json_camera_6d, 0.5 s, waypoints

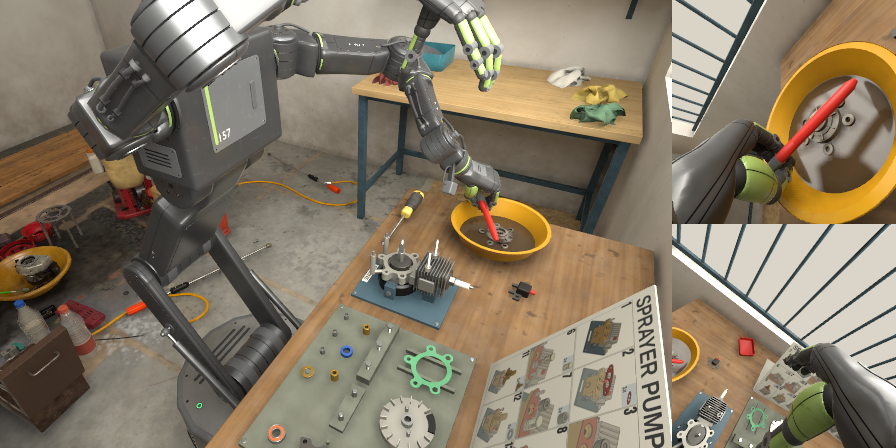R 154 -213 600, 2 80 60, 87 28 -40, 96, tips 15 -12 123, 21 106 124, 4 106 125, -13 107 122, -28 104 102. L 352 -44 1057, 14 59 80, -98 0 18, 0, tips 18 -51 118, 23 -59 126, 6 -44 118, -10 -43 56, -22 -41 51. Base. Camera 1476, -2 -80 -60
{"right": {"position": [0.154, -0.213, 0.600], "rotation": [0.487, -0.529, 0.695, 0.873, 0.280, -0.399], "gripper": 0.096, "thumb": [0.015, -0.012, 0.123], "index": [0.021, 0.106, 0.124], "middle": [0.004, 0.106, 0.125], "ring": [-0.013, 0.107, 0.122], "little": [-0.028, 0.104, 0.102]}, "left": {"position": [0.352, -0.044, 1.057], "rotation": [-0.105, 0.810, -0.577, -0.984, -0.003, 0.176], "gripper": 0.000, "thumb": [0.018, -0.051, 0.118], "index": [0.023, -0.059, 0.126], "middle": [0.006, -0.044, 0.118], "ring": [-0.010, -0.043, 0.056], "little": [-0.022, -0.041, 0.051]}, "base": [0.000, 0.000, 0.000]}

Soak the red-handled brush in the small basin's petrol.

{"right": {"position": [0.154, -0.213, 0.600], "rotation": [0.487, -0.529, 0.695, 0.873, 0.281, -0.399], "gripper": 0.096, "thumb": [0.015, -0.012, 0.123], "index": [0.021, 0.106, 0.124], "middle": [0.004, 0.106, 0.125], "ring": [-0.013, 0.107, 0.122], "little": [-0.028, 0.104, 0.102]}, "left": {"position": [0.352, -0.044, 1.056], "rotation": [-0.105, 0.810, -0.577, -0.984, -0.003, 0.176], "gripper": 0.033, "thumb": [0.015, -0.023, 0.125], "index": [0.023, -0.071, 0.126], "middle": [0.006, -0.071, 0.126], "ring": [-0.010, -0.041, 0.062], "little": [-0.021, -0.039, 0.056]}, "base": [0.000, 0.000, 0.000]}
